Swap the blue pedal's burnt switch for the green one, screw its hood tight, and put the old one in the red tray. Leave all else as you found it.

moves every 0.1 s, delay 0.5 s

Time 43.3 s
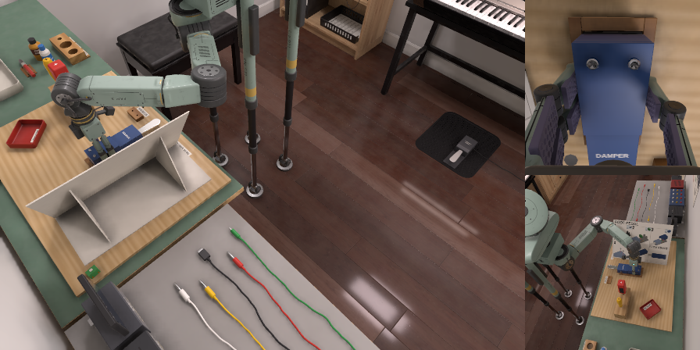C554 R368720435500600500431500573057e457667448

R496474501
R485482507
R473492513
R465499518
R462501520
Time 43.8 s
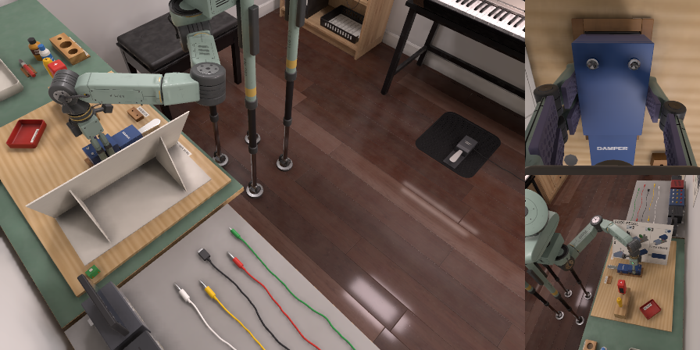C554 R367716435500600500432500573057e456666449

R461503521
R465508518
R475520513500500501500
R487530506
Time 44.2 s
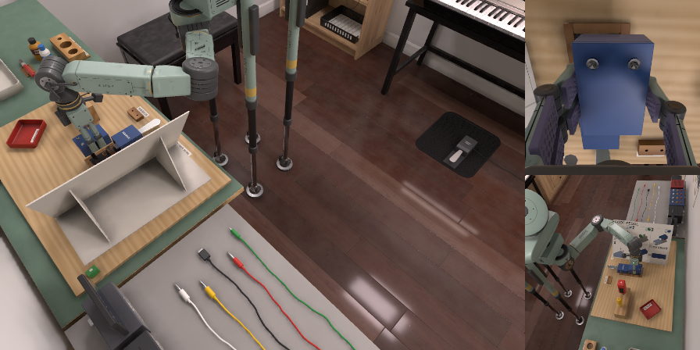C554 R361709438500600501432500573057e450661448

R496528502
R500521501
R501514500
R500509500500500500515
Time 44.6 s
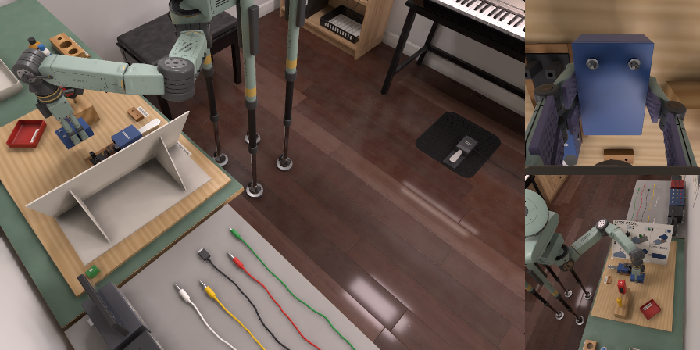C554 R345711447501600500432500573057e434661447

R500505500
hold
hold
hold
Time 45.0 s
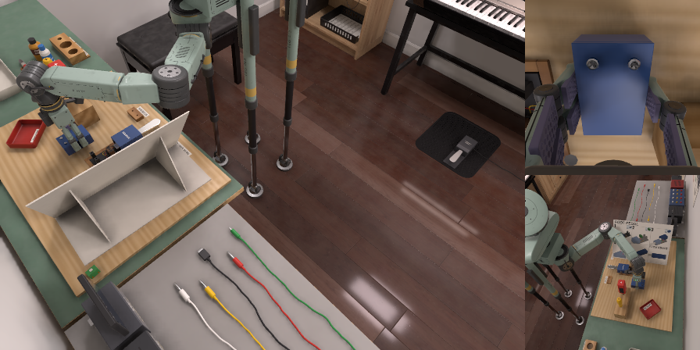C554 R341722448500600500432500573057e432666446

hold
hold
hold
R500490500
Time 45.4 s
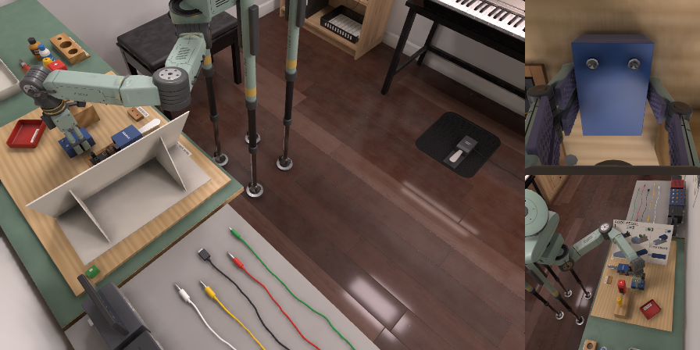C554 R341725449500600500432500573068e432668446

R500479500
R502470500
R506467498500500500474
R522476493
R538490488
R547498485
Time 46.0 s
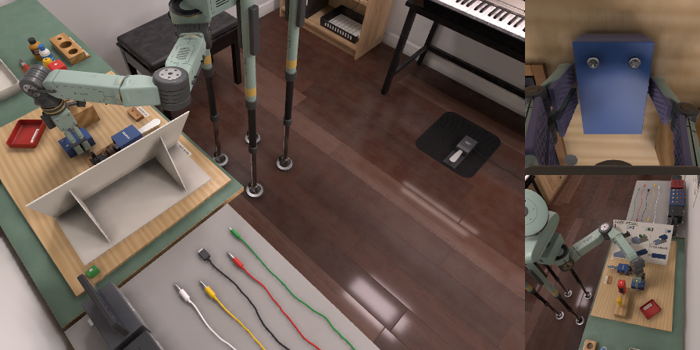C554 R342724449500600500432500573072e432667446

R549500485
R544501486500499500500e542500508
R535502489
R520504494
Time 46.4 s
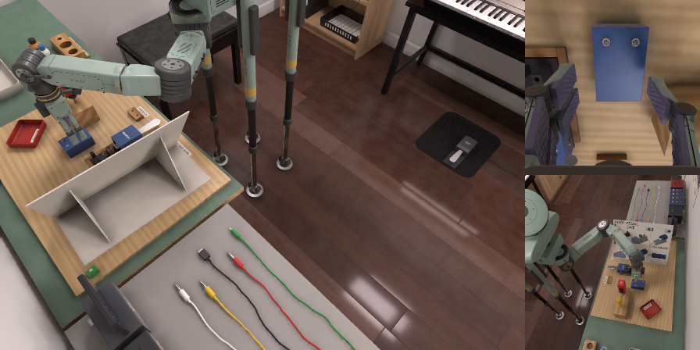C554 R346711447500600500432500573067e436661447

R507506497
hold
hold
hold
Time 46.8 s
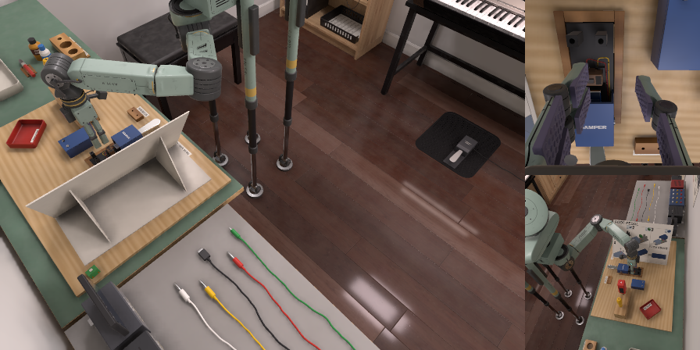C554 R366710441499600500431499573046e456662449

hold
R500511500500500499500
R500521501
R500523501
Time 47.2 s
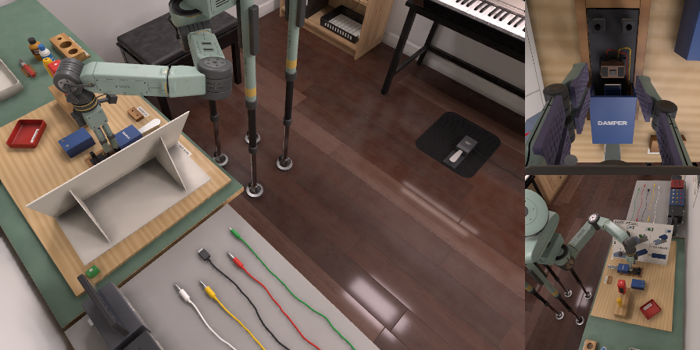C554 R371712439499600500431499573046e461663451

R500519500
R500511500
hold
hold
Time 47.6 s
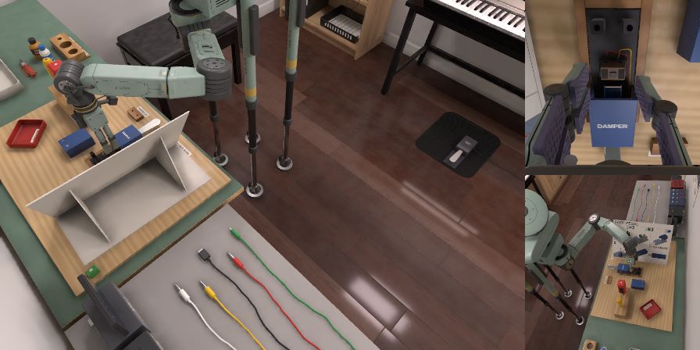C554 R371715439500600500431500573046e461664450

R500499500500500500472
hold
hold
hold
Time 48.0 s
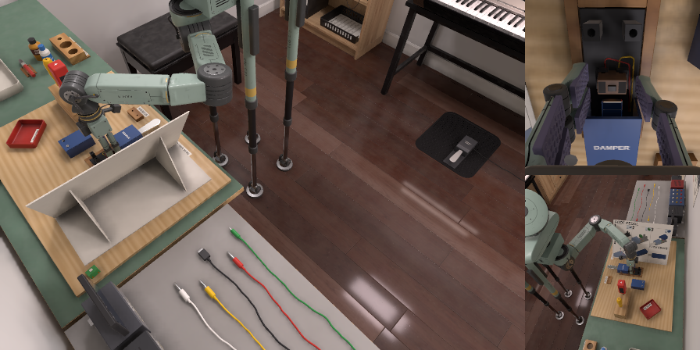C554 R371722439500600500431500573046e461667450

hold
hold
hold
hold
hold
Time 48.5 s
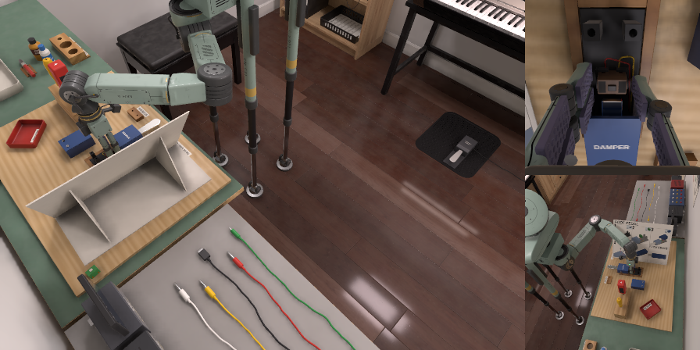C554 R371722439500600500431500573035e461667450

hold
R501493500
R500484500
R499474500
R496469500500499499500
R485477499500494499500
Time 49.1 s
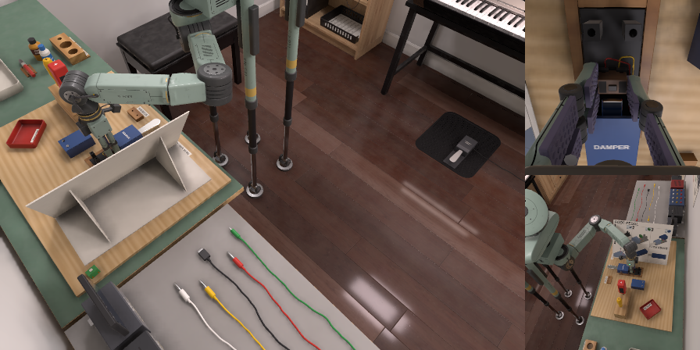C554 R371722439500600500431500573027e461667450

R470489499500489500500
R459498498500486500500
R453500498500484500500
R451500498499482501500
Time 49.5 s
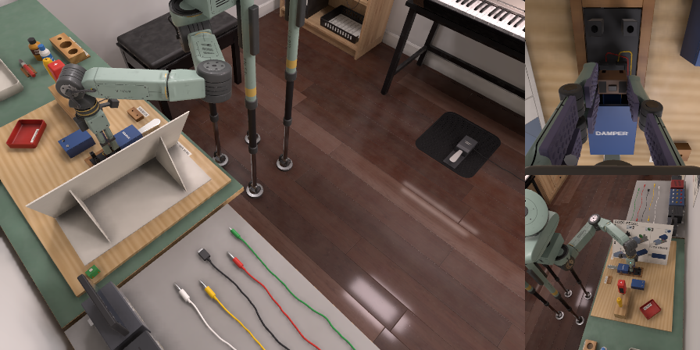C554 R371715439500600500431500573027e460664450

R450500499499482501500
R451501500499482501500
R452501503499482501500
R453500510499482501500
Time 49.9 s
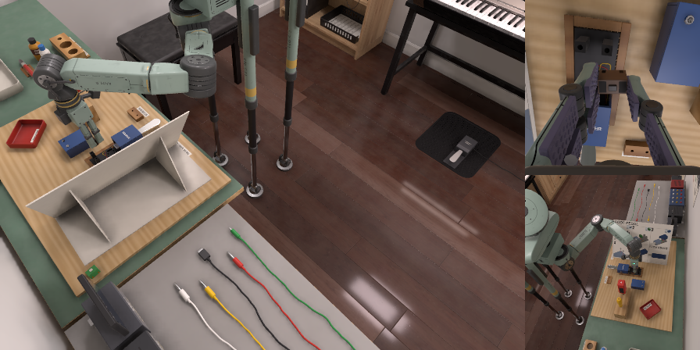C554 R360709439501600501422501562027e448659449

R455500517499482501500
R457501523499482501500
R458501526500482501500
R458500527500482500500
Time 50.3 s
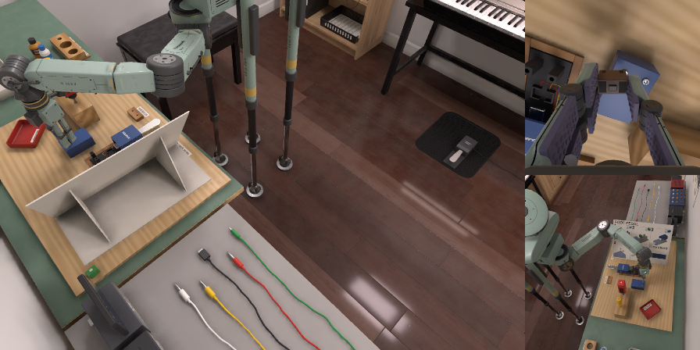C554 R338709438501600501408501539027e427658448

R460500526500483500500
R462500525499484501500
R468502521499486501500
R480509513500491501500
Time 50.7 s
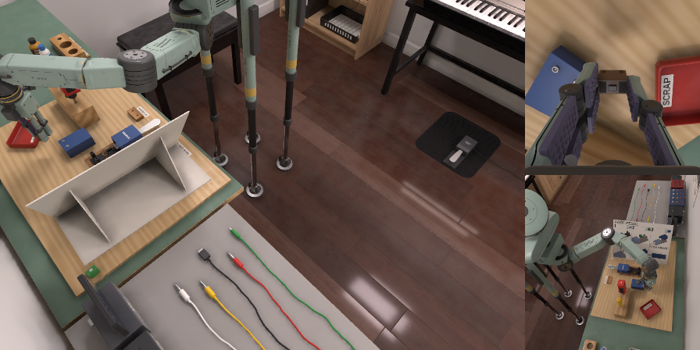C554 R319709445501600500401501513027e408658453

R491515506500496501500
R497512501
hold
R500500500500500500500
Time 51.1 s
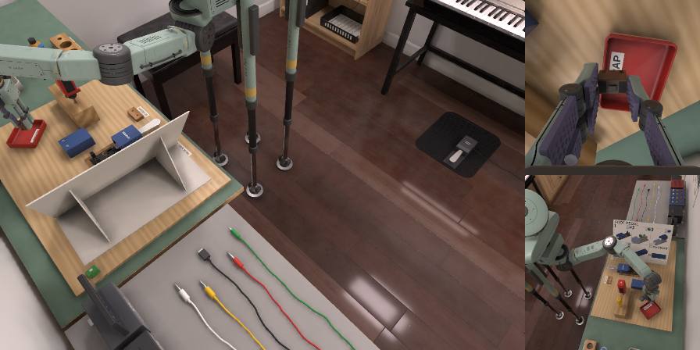C554 R301709457501600500401501486027e390658461

hold
R501501500
R500507498
R500514497500499500500
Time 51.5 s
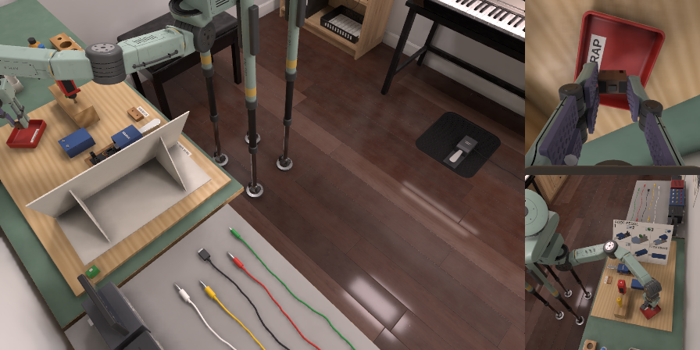C554 R295713460500600500403500478027e385660463

R500518498
R500517500
R500514500
R500510500500500500511
hold
